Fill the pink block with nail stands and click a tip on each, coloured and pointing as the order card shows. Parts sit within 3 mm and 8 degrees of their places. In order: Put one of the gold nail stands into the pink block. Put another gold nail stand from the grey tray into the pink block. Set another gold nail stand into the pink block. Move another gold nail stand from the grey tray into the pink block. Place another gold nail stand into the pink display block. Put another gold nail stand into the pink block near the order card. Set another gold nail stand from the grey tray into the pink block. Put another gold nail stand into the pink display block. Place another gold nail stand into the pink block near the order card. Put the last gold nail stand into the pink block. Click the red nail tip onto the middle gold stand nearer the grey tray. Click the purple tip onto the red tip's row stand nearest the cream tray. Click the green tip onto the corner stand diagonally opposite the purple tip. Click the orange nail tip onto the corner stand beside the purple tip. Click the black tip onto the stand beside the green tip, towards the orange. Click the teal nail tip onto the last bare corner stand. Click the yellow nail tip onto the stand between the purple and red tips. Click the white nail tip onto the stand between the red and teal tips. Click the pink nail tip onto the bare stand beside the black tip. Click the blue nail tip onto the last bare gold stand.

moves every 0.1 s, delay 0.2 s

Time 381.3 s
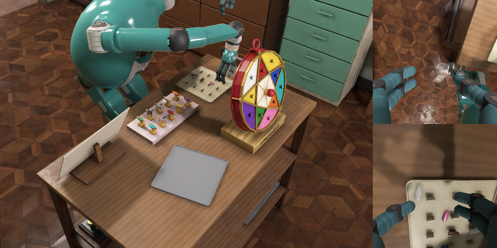C543 R549761609491598483454481413060t500461637i512538639m488538639e494691576 L552718694500600500452500412060t500539645i512462646m488462646e520678759

R500510500
R500507500
R499504497500501500500
R497501493500503500500
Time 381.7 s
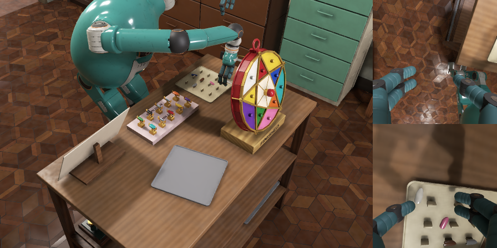C543 R550764609492598483458481411060t500461637i512538639m488538639e494693576 L552718694500600500452500412060t500539645i512462646m488462646e520678759

R496499491500504500500
R496500492500504500500
R498500496500503500500
hold
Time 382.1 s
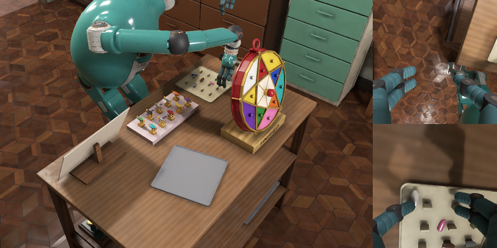C543 R548765606491598483454481413060t500461637i512538639m488538639e493693573 L552718694500600500452500412060t500539645i512462646m488462646e520678759

R500498501
R500496502
R501491502
R500488501
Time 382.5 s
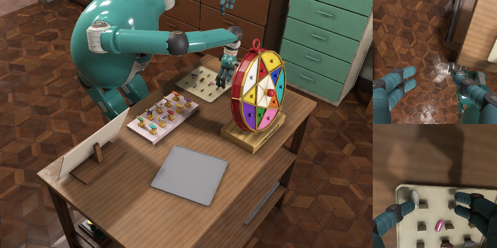C543 R548764606491598484452481414060t500461637i512538639m488538639e493692572 L552718694500600500452500412060t500539645i512462646m488462646e520678759

R500491500
hold
hold
hold
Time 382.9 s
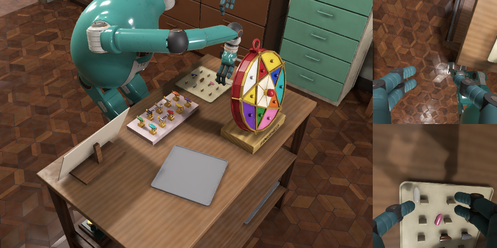C543 R548761606491598484452481414060t500461637i512538639m488538639e493690573 L552718694500600500452500412060t500539645i512462646m488462646e520678759

R501502502500506500500t500506495i500492492m500492492
R503503503501514499500t500513492i500488492m500488492
R503502502501523499500i500489494m500489494
R503501501501531499500i500491498m500491498
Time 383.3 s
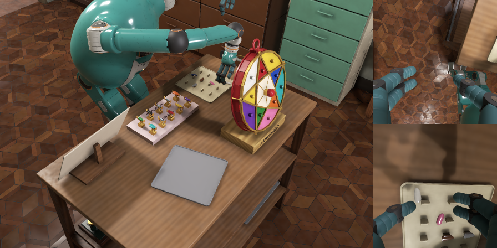C543 R549761607490598486440483422042t500469632i512529632m488529632e494691574 L552718695500600500452500412060t500539645i512462646m488462646e520678759

R502502502502535499500i500494499
R501502502501536499500t500502500i500494499m500494499
R501501501501536498500t500503501i500495500m500495500
R502501501501537498500t500505501i500499500m500499500
